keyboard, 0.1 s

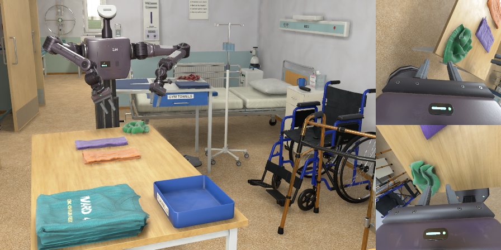R -445 553 2304, 41 90 13, -91 42 1, 37. L -207 569 2548, -17 82 -55, -63 -52 -58, 46. Base. Camera 1530, 0 27 96, 100 0 0

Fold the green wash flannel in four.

R> f3 s1 i1 e1 l2 L> a7 f6 w2 k2 q3 j2
